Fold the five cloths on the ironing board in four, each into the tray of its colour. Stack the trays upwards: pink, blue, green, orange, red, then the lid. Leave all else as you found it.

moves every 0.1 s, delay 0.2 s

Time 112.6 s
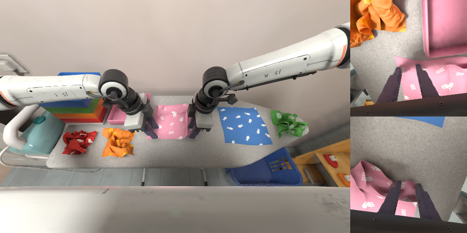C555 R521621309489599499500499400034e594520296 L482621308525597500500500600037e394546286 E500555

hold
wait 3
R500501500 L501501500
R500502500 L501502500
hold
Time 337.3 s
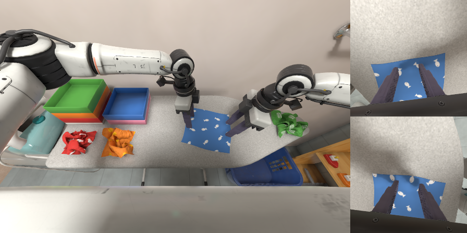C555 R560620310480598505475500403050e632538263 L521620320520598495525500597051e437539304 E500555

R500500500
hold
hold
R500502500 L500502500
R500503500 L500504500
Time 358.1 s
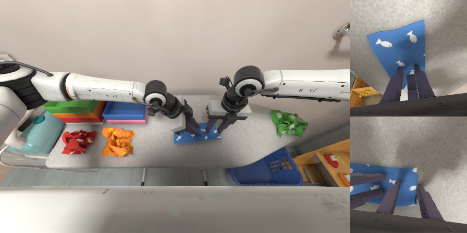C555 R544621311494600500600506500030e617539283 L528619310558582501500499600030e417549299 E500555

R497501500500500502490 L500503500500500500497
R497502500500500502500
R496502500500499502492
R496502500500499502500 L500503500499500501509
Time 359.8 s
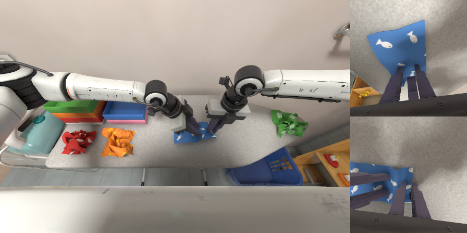C555 R542621311490600500600510500024e617539283 L529619310558582501500499600030e417549299 E500555

R502498501500500496516
R503497501500500495500
R504498501500500496516
R504500501500500498500
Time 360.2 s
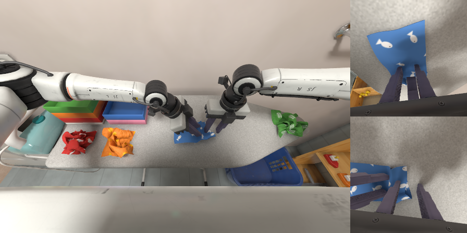C555 R544620311496600500600504500052e616538284 L529619310558582501500499600030e417549299 E500555

R503501501
R502502501
R500503500
R500502500
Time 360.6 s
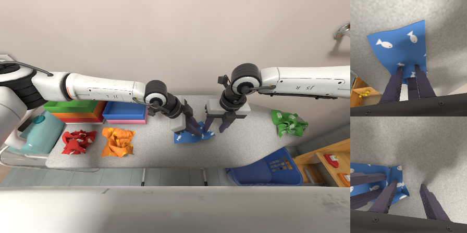C555 R545620311497600500600503500058e615538285 L528619310558582501500499600030e417549299 E500555

hold
hold
R500501500
R500502500
hold
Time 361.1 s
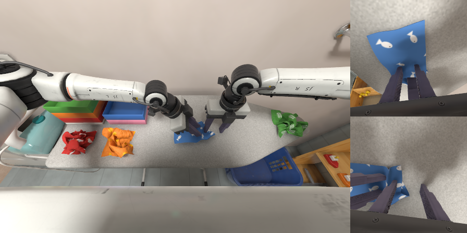C555 R545621311497600500600503500058e615538285 L528619310558582501500499600030e417549299 E500555

R500502501
hold
R500502500
hold
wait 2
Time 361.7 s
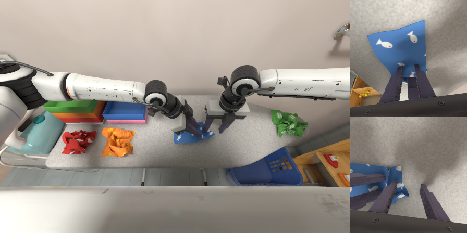C555 R545621311497600500600503500058e616538285 L529620310558582501500499600030e417549299 E500555

L501501500
L501502500
L501503500
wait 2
R502502500
R505502500
R508503500
R510503500
R510503500
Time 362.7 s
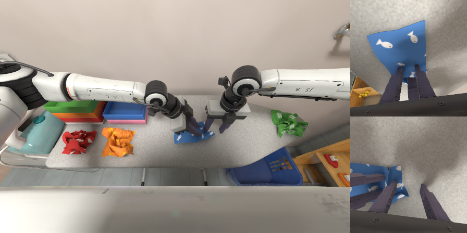C555 R546621311496600501600504500058e617539283 L529620310558582501500499600030e417549299 E500555

R511503499
R511503499
R511504499
R511504500
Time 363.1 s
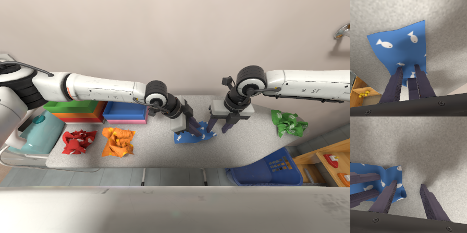C555 R549621311496600501600504500058e619539281 L529620310558582501500499600030e417549299 E500555

R512504500
R513504499
R513504499
R510504499
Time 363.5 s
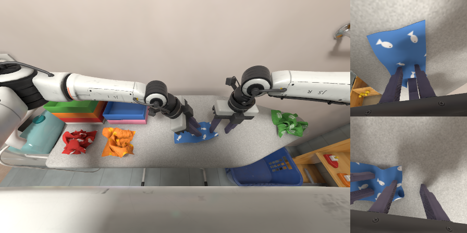C555 R552621311496600501600504500057e622539279 L529620310558582501500499600030e417549299 E500555

R507504500
hold
hold
hold
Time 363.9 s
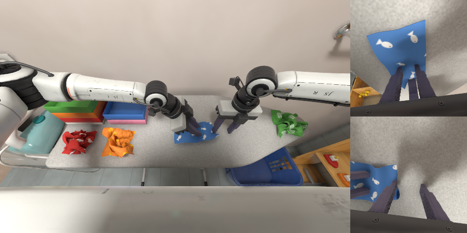C555 R554621311496600500600504500057e623539278 L529620310558582501500499600030e417549299 E500555

R502493500
R500486500499500498500
R490487501
R482493502500499499500
R487497501
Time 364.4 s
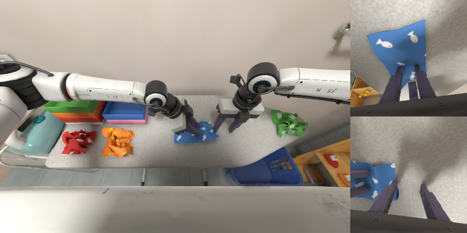C555 R553617311498600500600502500058e621537279 L529619310558582501500499600030e417549299 E500555

R495499500
R499500500500500500500
hold
R499501501500500500503
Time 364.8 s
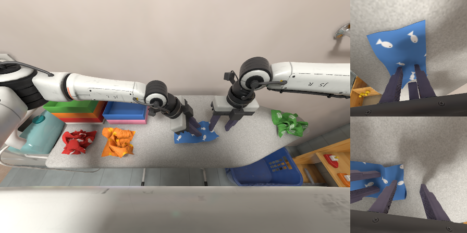C555 R549616311498600500600502501058e618537282 L529620310558582501500499600030e417549299 E500555

R491500501
R482500501500500501504
R483501501
R490502501
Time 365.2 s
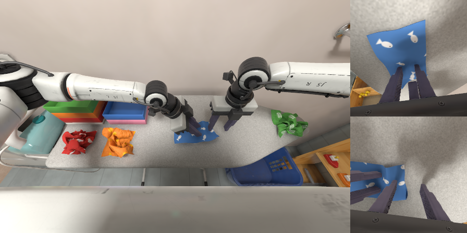C555 R545616311498600500600502501062e616537284 L529620310558582501500499600030e417549299 E500555

R497509501
R501515501
R502511500
R501504500
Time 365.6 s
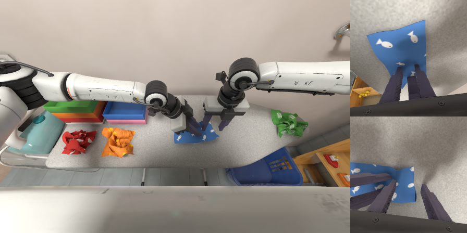C555 R543619311498600500600502501062e614539286 L529620310558582501500499600030e417549299 E500555

hold
hold
hold
R500501500
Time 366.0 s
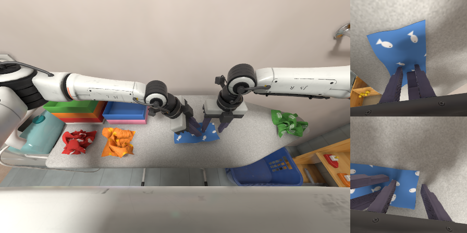C555 R543621311498600500600502501062e614539286 L529620310558582501500499600030e417549299 E500555

R500502500
R500503500
hold
R500502501
R500503501
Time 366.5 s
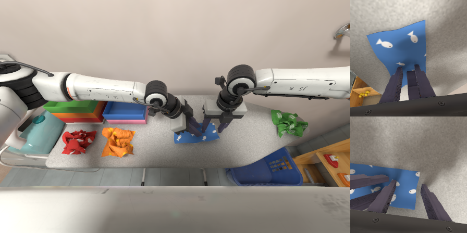C555 R543622312497600500600503501062e614539286 L529620310558582501500499600030e417549299 E500555

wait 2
R500502500500500500492
R498502500
R495502500500500500483
R494502500
R494502500499500501474
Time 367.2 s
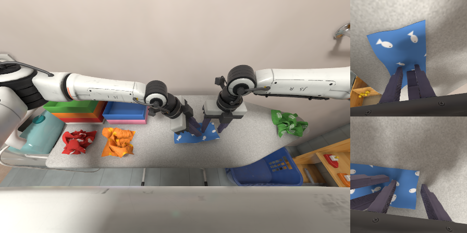C555 R542622312497600500600503501061e613540286 L529620310558582501500499600030e417549299 E500555

R496502500
R496502500500500501490
R495502500500500501490
R496502500500500501500
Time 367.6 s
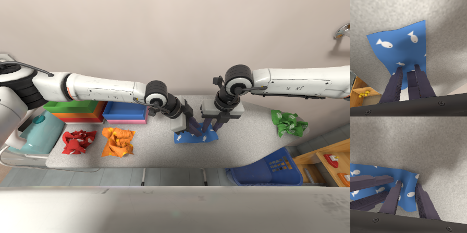C555 R540621311495600500600505500025e613540287 L529620310558582501500499600030e417549299 E500555

hold
hold
hold
R499502500499500500490
R498502500499500501490
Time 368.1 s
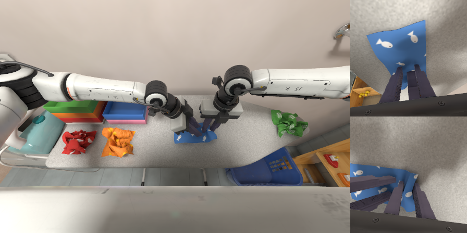C555 R539621312495600500600505500025e612540287 L529620310558582501500499600030e417549299 E500555

R498503500500500502493
R497502500500500502500
R497502500500500502500
R498502500499500501504
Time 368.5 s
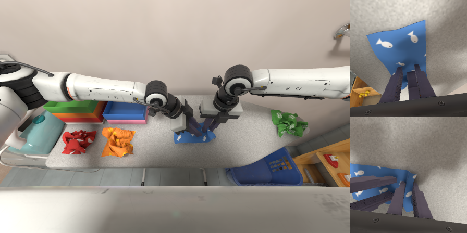C555 R538621312493600500600507500018e613541287 L529620310558582501500499600030e417549299 E500555

R499502500499500500504
R499502500500499500500
hold
hold
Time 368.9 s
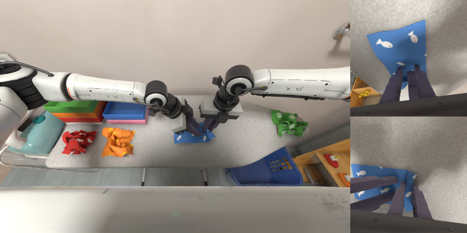C555 R537621312491600500600509500016e613541287 L529620310558582501500499600030e417549299 E500555

hold
hold
R500502500499500500490
hold
hold
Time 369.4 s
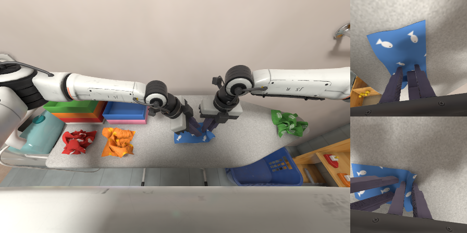C555 R537621312491600500600509500007e613541287 L529620310558582501500499600030e417549299 E500555

hold
R500495500500500499500
R500490500500500498500
R499488500500500496500
R499489500500500495500
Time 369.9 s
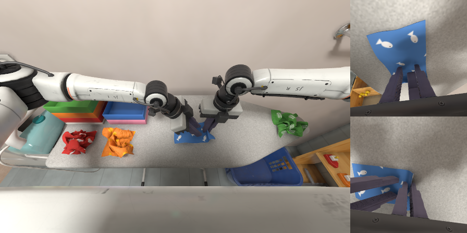C555 R537619311492600500600508500007e612540287 L529619310558582501500499600030e417549299 E500555

R500493501
L500503500
hold
hold
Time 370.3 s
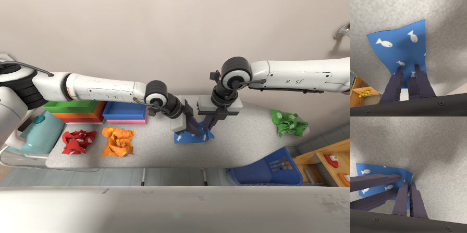C555 R537616311497600500600503501007e610538289 L529619310558581501500499600030e417549299 E500555

R500499501 L488492500499500501504
R500497500 L477481500499500501505
R499494500 L471475501500500501500
R499491500 L468475500500500503500
